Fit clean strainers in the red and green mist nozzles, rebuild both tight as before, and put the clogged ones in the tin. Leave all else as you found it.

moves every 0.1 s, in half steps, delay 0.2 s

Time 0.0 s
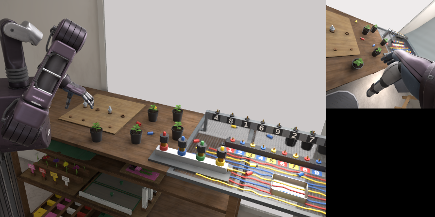C526 R418636525500600500596500527081t513490603i518589604m503590605r489590602l476588586e431553476

hold
Rm500499500
Ri498500500m500484499r500491501l500498501
Ri496500500m500463488r500464495l502480506
Ri496500500m501453468r502447473l505455497
Ri497500500m502466463r502458456l506449473
Rr502481463l503469461
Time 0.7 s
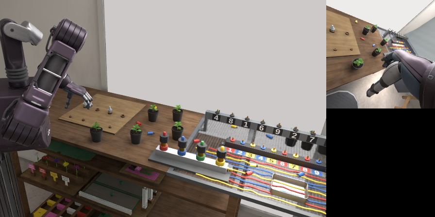C526 R418636525500600500596500527068t513490603i514589604m504551592r489552595l478564591e431553476

Rl501491471
Rm500499495l500500487
Rm500500496r500501496l501500495
hold
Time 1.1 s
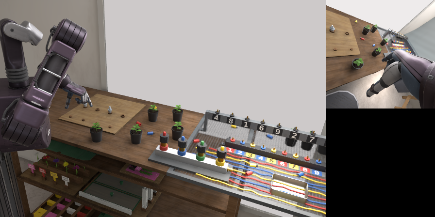C526 R418636525500600500596500527061t513489603i513589604m505536565r491533558l482532552e431553476

Rr500500498e500496506
hold
Re499492507
hold
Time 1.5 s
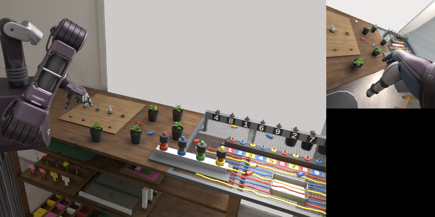C526 R418636525500600500596500527061t513489603i513589604m505537563r492533556l482532550e431552477

hold
hold
hold
hold
R499490501e500492500
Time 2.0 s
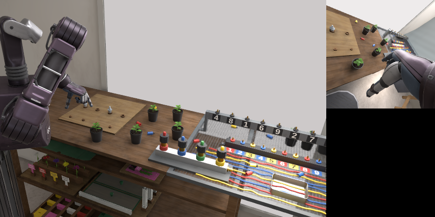C526 R418637525500600500596500527061t513489603i513589604m505537563r492533556l482532550e430551477

R499476501e500476500
R500460500e500462500
R500450500e501452496
R500442500e501450493
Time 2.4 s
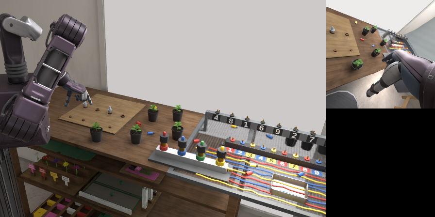C526 R418632525500600500596500527061t513489603i513589604m505537563r492533556l482532550e430547477

R500450500e500454497
R500454500e500456500
R500458500e499456501
R499458501e499456501
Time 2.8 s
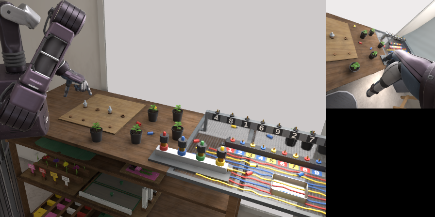C526 R418621525500600500596500527061t513489603i513589604m505537563r492533556l482532550e431537476

R500458500e499456501
R500458500e501456501
R500464500e500458506
R500476500e499468507
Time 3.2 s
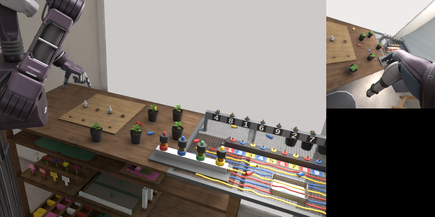C526 R418612525500600500596500527061t513489603i513589604m505537563r492533556l482532550e431528476

hold
hold
hold
hold
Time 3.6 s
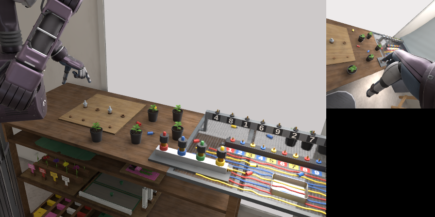C526 R418609525500600500596500527061t513489603i513589604m505537563r492533556l482532550e430524477

hold
B500499502
B501496509
B503492520
B506487533
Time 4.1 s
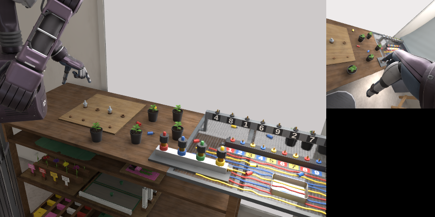C526 R418609525500600500596500527061t513489603i513589604m505537563r492533556l482532550e431524477

B508482545
R504500499 B509478555
B511475564
B512473571
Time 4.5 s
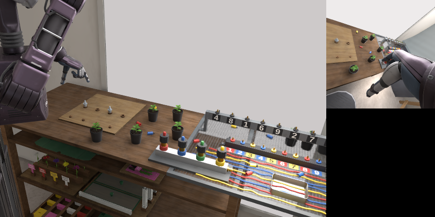C526 R417609524500600500593500537061t513489603i513589604m505537563r492533556l482532550e435524479

B514470576
B514469579
B514469579
B514470579
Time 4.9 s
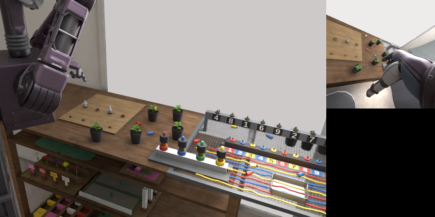C526 R414609523500600500583500556061t513489603i513589604m505537563r492533556l482532550e441524482

B513471575
B512473570
B511475564
B510479555
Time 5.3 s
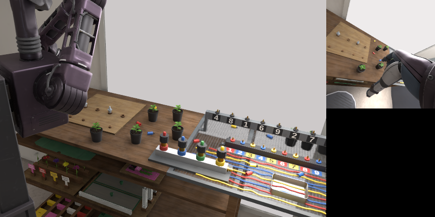C526 R411609521500600500568500573061t513489603i513589604m505537563r492533556l482532550e447524487

B507483544
B505487533
B503492521
hold
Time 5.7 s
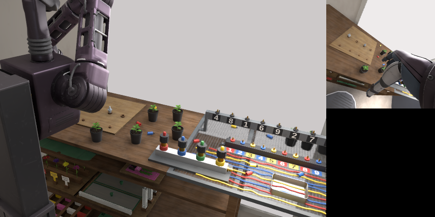C526 R410609519500600500556500583061t513489603i513589604m505537563r492533556l482532550e450524491

hold
hold
R520502522500512500500t500512501i500489501 B500500501
R548504542500522500500
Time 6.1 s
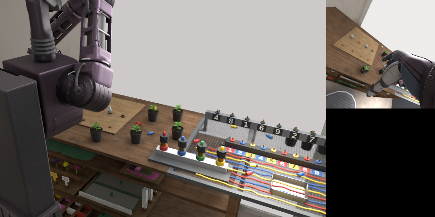C526 R409609519500600500554500584061t513489603i513589604m505537563r492533556l482532550e450524492

R577508553500532500500t500514501i500486501e551518519
R592512552500536500500t500504501i500495501e567528526
R601518537500540500500t501519499i501480499m500500498r500501498l500501499e578534526
R605520525501540499500t500503500i500497500m500500499r500501500l500501500e581536518
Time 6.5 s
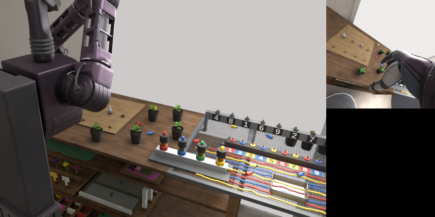C526 R420610527500600500568500574040t513503605i513575605m505537563r492533556l482532550e460528495

R608524510501540499500t500500499m500500501
R607526499500540497500t499495500m500500501r500500501l500500501e552506487
R607528491499540499500e524482473
R603526486501538499500e515478470
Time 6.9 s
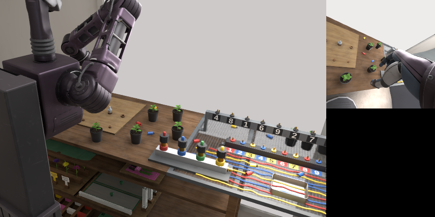C526 R443615532499600500586501552032t513508605i513570606m505537562r492534555l482533550e475533496

R600526481501540499500e534494477
R602528476499540499500e549510484
R603530475499540499500e555516484
R603530475500538500500e555518481
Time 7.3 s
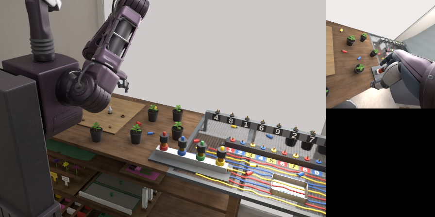C526 R465621528500600500597500525034t512508605i513571606m505537562r492534556l482533550e482531491

R602530474501538499500
R603530472500540497500
R599534474499540499500
R593542477499540499500
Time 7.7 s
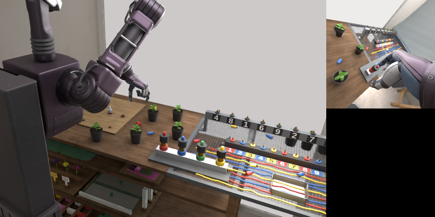C526 R489628522500600500600500494034t512508605i513571606m505537562r492534556l482533550e494536486

R579560480500538497500e557560497
R561576484500536497500e558578507
R534574491501530499500e540576517
R513562496501524499500e519558521
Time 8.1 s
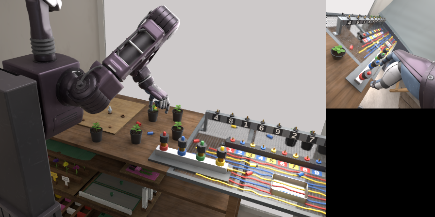C526 R506640517500600500594500467034t512508605i513571606m505537562r492534556l482533550e506547485

R500534497500514500500
R496510499
hold
hold
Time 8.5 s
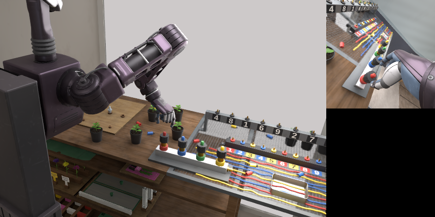C526 R509649516500600500590500456034t512508605i513571606m505537562r492534556l482533550e508555487

hold
hold
hold
hold
hold
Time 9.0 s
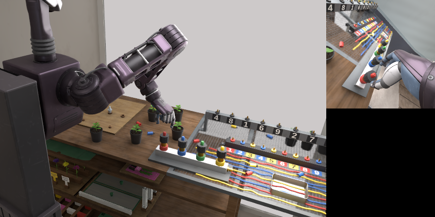C526 R508648516500600500590500456034t512508605i513571606m505537562r492534556l482533550e508555487

R497498500
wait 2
R496514493t500503500i500497500
R497530486t501518498i501483498m500500498r500500498l500500498e511528503
R498546487t500506499i500495499m500500499r500500499l500500499e514540506
R499552493t500497500i500503500m500500501r500499500e511546511
R497548497m500500501r500500501e506542514
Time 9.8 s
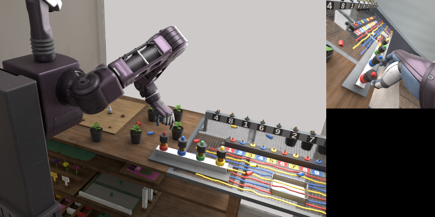C526 R508652515500600500590500456019t513517604i513561605m505537561r492534555l482533549e510560488

R497534500501498499500l501500501e503528508
R497518500501490499500e504518501
R497504500500482500500e506504494
R497498500500486500500
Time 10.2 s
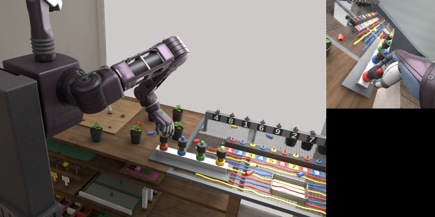C526 R509661515500600500590500457029t512510605i513568606m505537562r492534555l482533550e511566490

hold
hold
hold
hold
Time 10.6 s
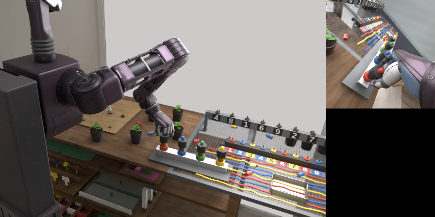C526 R509662515500600500593500464030t512510605i513568606m505537562r492534556l482533550e511566489

Rt500507500i499495500
R499498499500498500500
Ri500495500
R497498500500496500500t500505500
Rt500505500i500499500
Rt500502499i500496499
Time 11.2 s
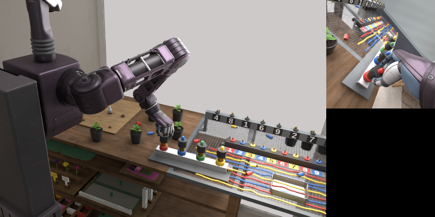C526 R509661514500600500594500465022t513516605i512564606m505537562r492534556l482533550e511566489

R496500499499496499500t500507498i501490498m500500499r500500498l500500499
R499500499500492500500t501512497i502484497m500500497l500500498e506504494
R497498500500478500500t501515496i502483496r500500497e514508486
R496498499500458500500t501515496i502483496m500500497l500500498e522506474
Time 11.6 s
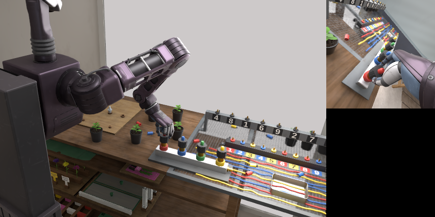C526 R509662515500600500595500468019t513518604i513563605m505537562r492534555l482533549e512566489

R497498500500426500500t500516496i502483496m500500497r500500498l501500498e535510453
R497498500500400500500i502482496r500500498e552518422
R497498500501386501500m500500497r500500498l500500498e560528393
R497498500501384501500t500517496i503482496r500500498l500500498e558528375
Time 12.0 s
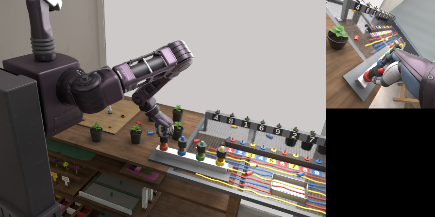C526 R509662515500600499600500506018t514519604i512562605m505537557r492534552l483533547e518569480

R499498499503384500500t500519495i504480495m500500498r500500498e548530362
R497498500501384499500t500521494i504479494m500500498r500500498l500500498
R497498500500386500500r500501498
R497500500499392501500i502480494m500501498l500501499
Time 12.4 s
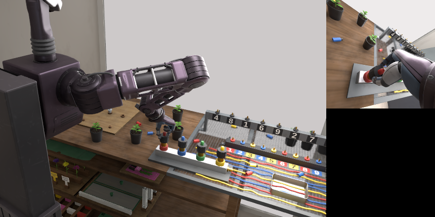C526 R508661514500600499564500577018t513518604i513561605m505537555r492534550l482533545e528574454

R499498501501414501500
R499498501503440500500
R499500501500456500500r500501499l500501499
R499500501500460500500
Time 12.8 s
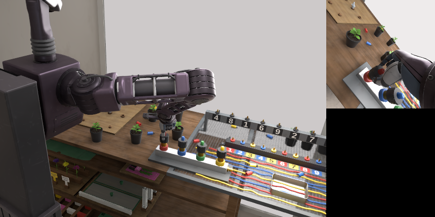C526 R508661514500600499501501600019t512518604i514561605m505538553r492534548l482534543e529576443

R497498503500460500500
R499500501500460500500
R499500504500458500500e501514501
R497500503500456500500
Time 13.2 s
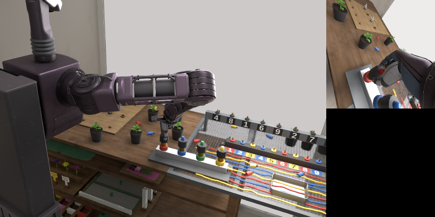C526 R508661514500600499473500596019t513518604i514561605m505538552r492535547l482535543e529575443

R497498503500454500500
R497498503500456500500e503546489
R497498503500456500500
R497498503500438500500
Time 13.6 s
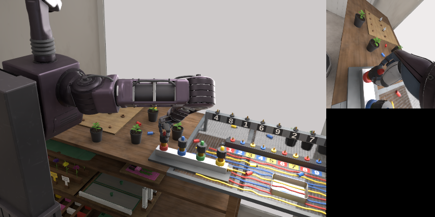C526 R509661514500600500445500584019t514517604i514560605m505538552r492535547l482535543e529583441

R497500503500410500500
R497500503500388500500
R497498503500380500500e489514591
R497498503499380499500
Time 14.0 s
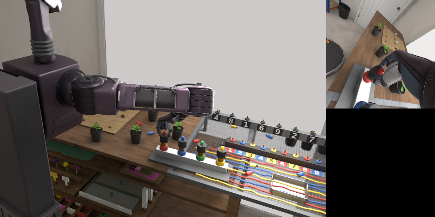C526 R509661514500600500412500547019t514517604i514560605m505538552r492535547l482535543e529589449

R494500503497382500500e475488605
R494498503497410500500e477478584
R496498501497454500500
R497498500499486499500
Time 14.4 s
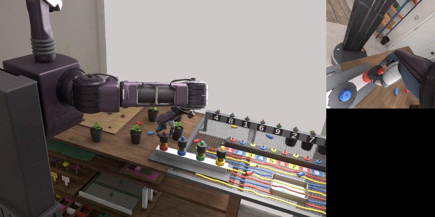C526 R509661514500600501405500468019t515517604i514560605m505538552r492535547l482535543e525587468

hold
hold
Rt498521494i501482495r499501500
R496498501499500499500t499510498i500491498
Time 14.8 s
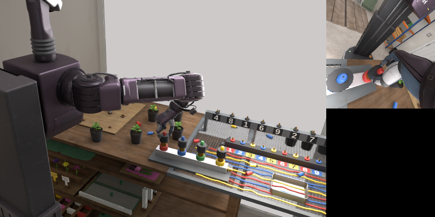C526 R509661514500600500409500458019t515517604i513561605m505538552r492536547l482535543e525587469

R496498499t500499500i501500500r500499500
R496500499499504499500t500498500i501502500r501499500
R496500499499510499500t500496500i501504500
R496500499499532499500t498494500i499506500m500499503r500500502l500499502
R497498497500556500500i499504500m500500505r500499503e514494457
R499498496500584500500t498498500m500500506l500498505
